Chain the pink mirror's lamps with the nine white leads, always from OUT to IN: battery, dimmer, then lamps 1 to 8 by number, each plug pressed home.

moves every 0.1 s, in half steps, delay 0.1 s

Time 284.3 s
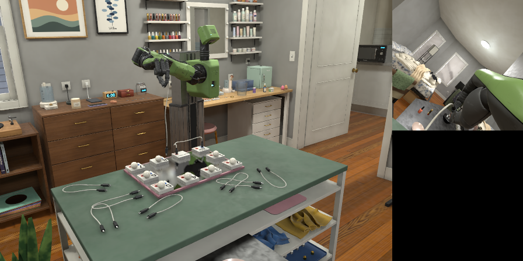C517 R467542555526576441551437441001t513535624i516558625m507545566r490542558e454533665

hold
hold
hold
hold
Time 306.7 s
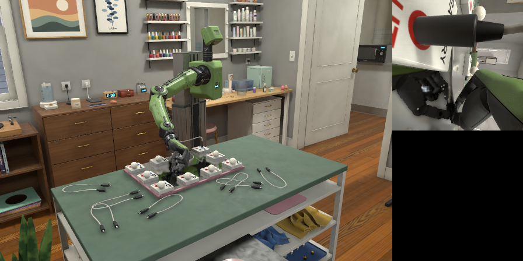C517 R476637561478557420596498473000t515535623i516557624m506544569r490541561e446577667

hold
Rt501510497i502489496m500500497r500501497
hold
Rm500500497r500501498
R496502501506500501500
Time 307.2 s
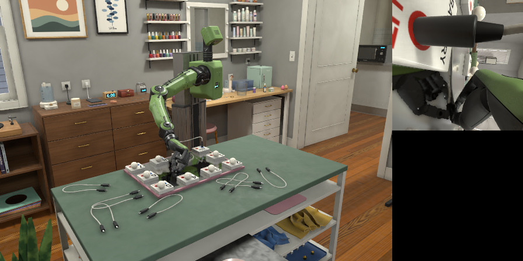C517 R476637561478557420596498473000t514535623i516557625m506544565r490542557e446577668

R496492501508498501500
R497482500511494501500
R500468500514488499500t501508498i501491497m500501499
R501464502515486496500t501504499i500495498
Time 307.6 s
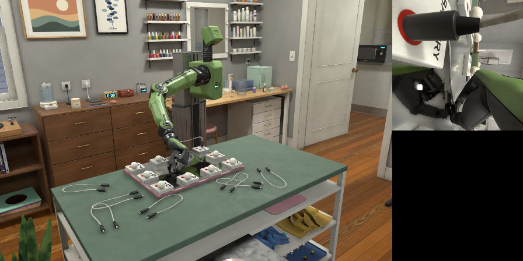C517 R475636561480560423597500474000t514535623i516557625m507544563r490543556e446572666

R498472501512488495500t501503499i500496499m500500501r500500501
R498484501m500500502r500500502
R497494500502498499500m500500502
R500498500m500500502r500499502
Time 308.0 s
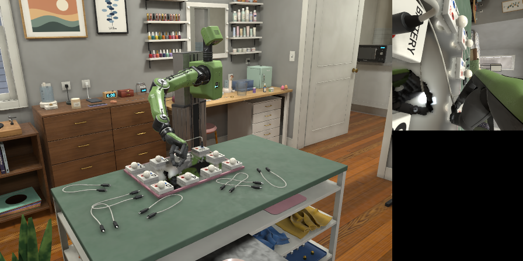C517 R475631561487567427598499482002t515534624i516557625m507544564r490543557e448566664

hold
hold
R517484496501500489500
R535466492501502479500
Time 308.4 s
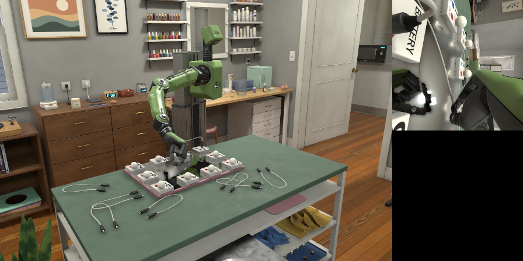C517 R475630561487567426598498482001t515534624i516557625m507544565r490542559e448566664

R544458490500502472500
R545458494500502472500
R543464496500502469500t501505499i501495498
R546466496499504467500t501504499i501495499
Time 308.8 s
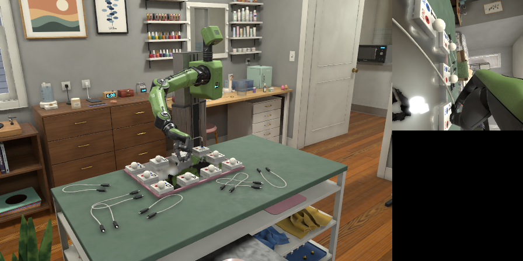C517 R483623560498568427596482481002t515534624i516557625m507544566r490542559e448567664

R549472496498506466500t501505499
R550474495496506464500t501504499
R552476493493506464500t501505499
R551478489492508465500
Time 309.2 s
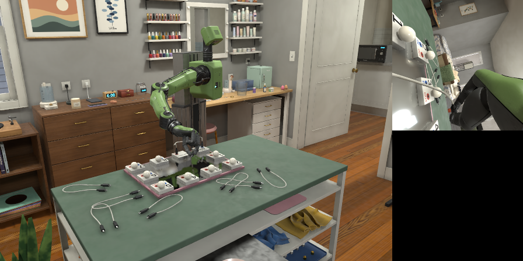C517 R494617559512566426588459478002t515534624i516557625m507544566r490542559e448573665

R551478486492510468500
R553476485491510471500t501507498i501494498
R553476485491510474500t501505499i501496499
R551476483492510478500i500496499
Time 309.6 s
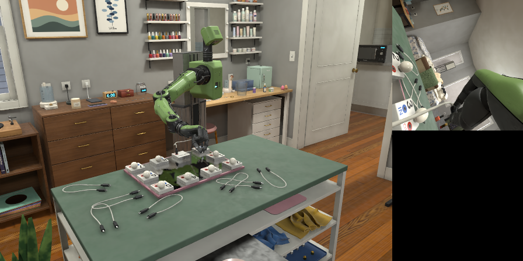C517 R504612556521558421575439475001t515534624i516556625m507544566r490542559e452584665

R547478485492510481500t500503499i500498499
R543478483493510482500t500504499i500497499r500500499
R535482486496508485500t500500501i500500501m500499509r500498507
R526486491498506491500
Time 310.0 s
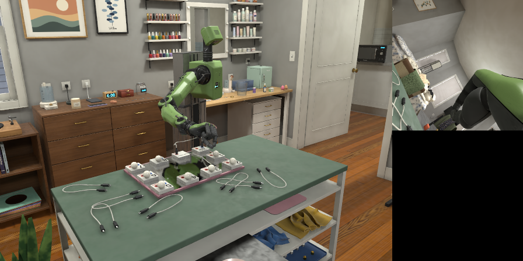C517 R514607552524551417564427474000t516539623i517552624m507545566r490542558e460592665

R519490495498504494500t500501501i500499501
R513494497t500503500i500498500
Rt500504500
Rt500501500
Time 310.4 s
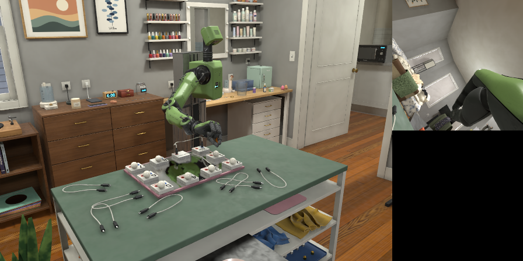C517 R519604551523548416559424473000t515539624i517553626m507543574r490540565e464595664

R500498500t500505498i501493498m500500499
R496498501498498501500t500504499i501495499m500500497r500501498
R478496502490494510500t500500499i500500499m500500498r500501499
R459494503484488521500t500493500i499508500m499500500r500500501
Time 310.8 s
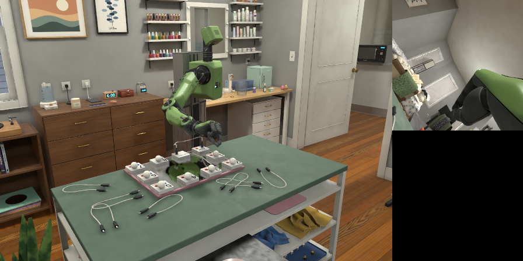C517 R519604551524548415559424473000t515540624i517551626m507544573r490540565e464595664

R444492505480484527500t500489500i498514500m500500502
R441492507480482527500t500490500m500500502
R441496510482482528500
R439498511483484530500
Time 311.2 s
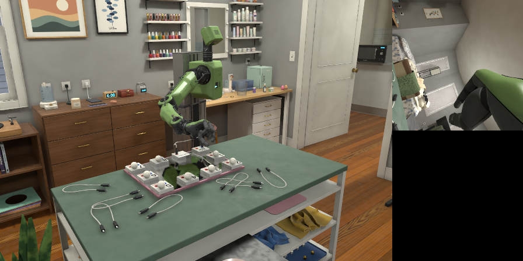C517 R509603551525541412573433489008t515530624i515562626m506544574r490540566e458589664

R438498513483484530500
R436498514485484528500
R433500516486484530500
R432500518487484531500
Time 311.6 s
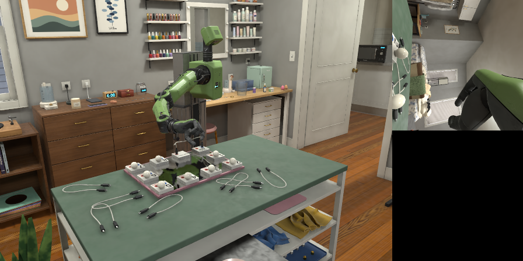C517 R496602554527536411586449506011t515528624i515565626m506544574r490540566e453583664

R430500522488484533500
R428500523488484533500
R427500524490484532500
R425500526491486533500
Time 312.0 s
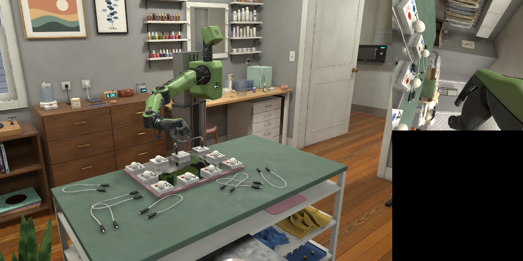C517 R482603558529534411594471520011t515528624i515565626m506544574r490540566e450576664

R425500528493486532500
R429498527494486531500
R444498523495490525500
R463496515497494518500
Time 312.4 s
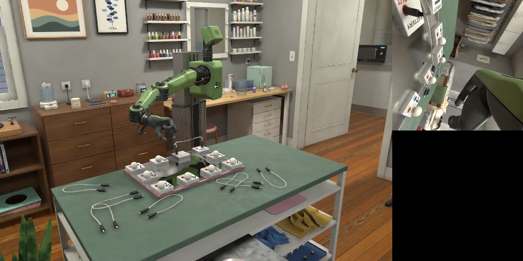C517 R466603564531536412595494531011t515528624i515565626m506544574r490540566e449570664

R482500510499496508500
hold
R500500500
hold
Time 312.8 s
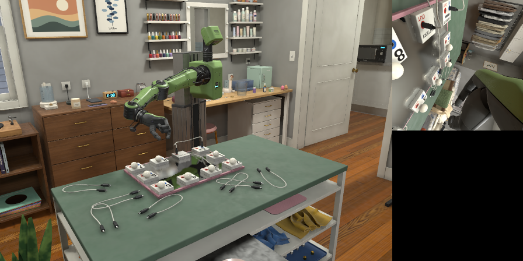C517 R461602566531537412594502534011t515528624i515565626m506544574r490540566e449569664

hold
R500490500e500490500
R500474500e500476500
R500458500e500460500
R501446502e502452499
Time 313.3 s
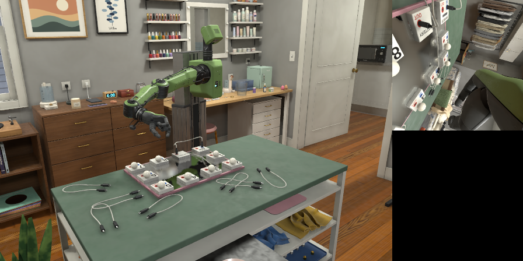C517 R461599566531537412594502534011t515528624i515565626m506544574r490540566e449566664

R501444502e502450499
R500450500e500452500
R500458500e500456500
R500458500e500456500
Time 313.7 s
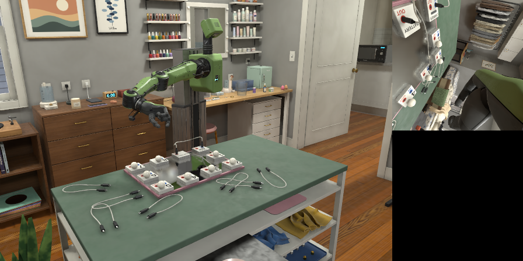C517 R461588566531537412594502534011t515528624i515565626m506544574r490540566e449556664

R501458502e500456500
R501466502e498460501
hold
hold
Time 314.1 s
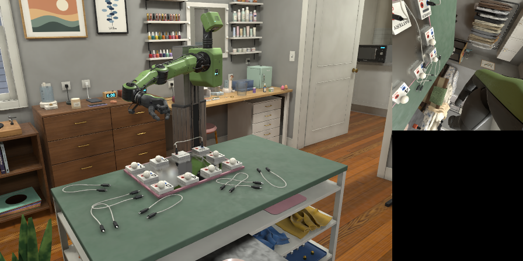C517 R461581566531537412594502534011t515528624i515565626m506544574r490540566e449548664

R500500500500500500500
hold
hold
hold
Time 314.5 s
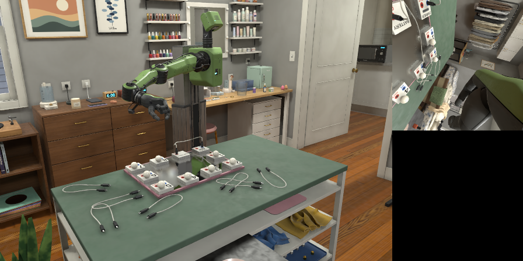C517 R461581566531537412594502534011t515528624i515565626m506544574r490540566e449547664

B500500503
B500500507
B500500507
B505500508
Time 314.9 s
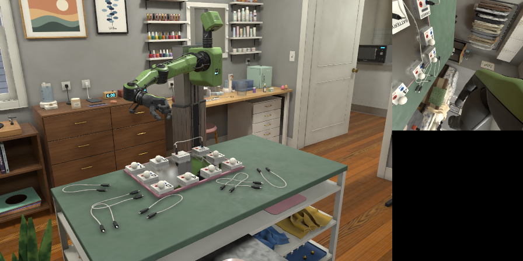C517 R464581566532537413594502535011t515528624i515565626m506544574r490540566e449547664

B518500517
R504500499 B535501533
B547502546
B550503550
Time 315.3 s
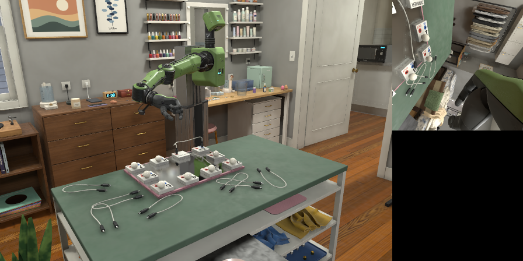C517 R482580559537537415592501540011t515528624i515565626m506544574r490540566e460547657

B544502543
B531501530
hold
R487496506
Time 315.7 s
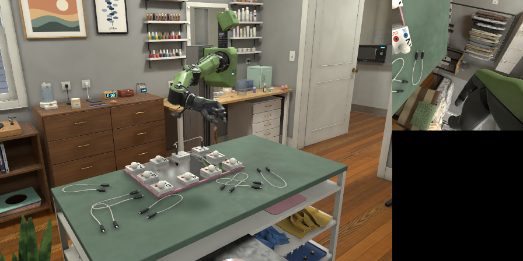C517 R522581548545538419587502550011t515528624i515565626m506544574r490540566e489547643

hold
hold
R504500499
hold
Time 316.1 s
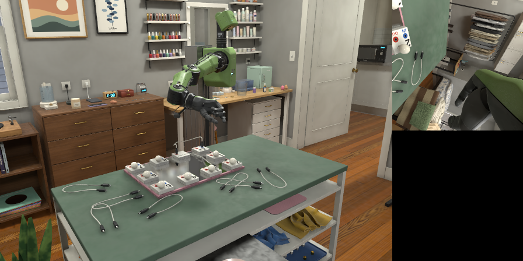C517 R520581548545537419587502550011t515528624i515565626m506544574r490540566e491547642

hold
R497504505502500499500
R493536516510500500500
R490572529518500500500
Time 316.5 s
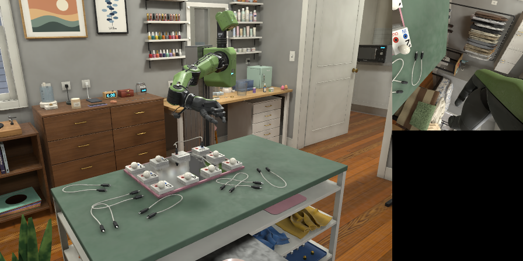C517 R520582549546538419587501550011t515528624i515565626m506544574r490540566e490547643

R486592533523502499500
R483594532522506498500
R483594530520510499500
R486592530518510500500
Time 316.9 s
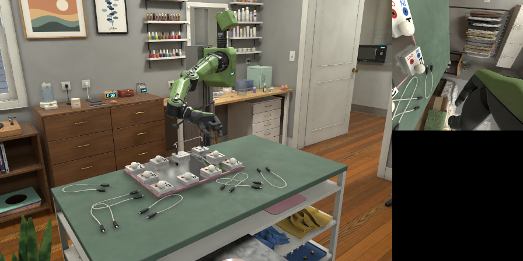C517 R516600555544549425588493547011t515528624i515565626m506544574r490540566e488554645

R489588527516512500500
R489578525514512499500
R493560519510510500500
R495538512507506502500
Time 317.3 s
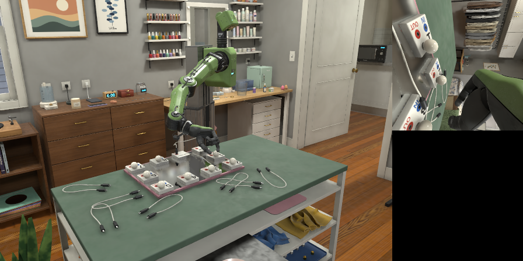C517 R514618561538557427592487538011t515528624i515565626m506544574r490540566e485562648

R498518507
hold
R500498500502500499500
R500498500
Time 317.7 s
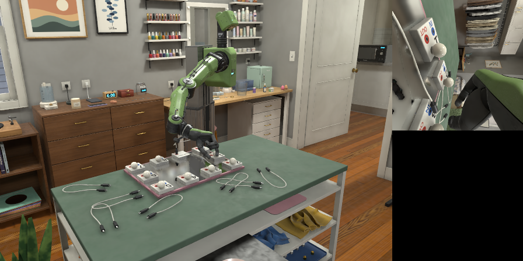C517 R513622562536559428592487536011t515528624i515565626m506544574r490540566e484564649

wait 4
R502500499
hold
hold
hold
R500472500497492500500
R498450501497484500500
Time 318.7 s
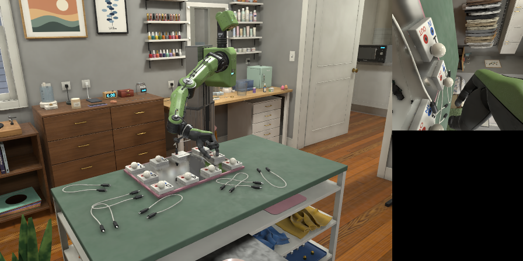C517 R514622562536559428592487536011t515528624i515565626m506544574r490540566e484564649

R497448503497484500500
R498466504500490500500
R500482503
R500494500500498500500
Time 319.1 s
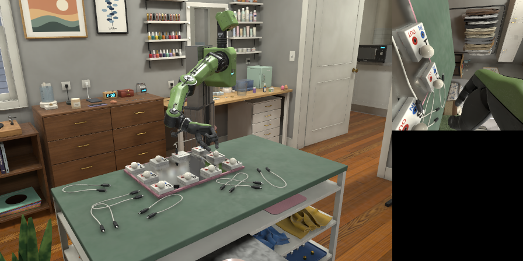C517 R513613562543558430589487544011t515528624i515565626m506544574r490540566e485560648

hold
hold
hold
R500510500e500512500
R500526500e500528500
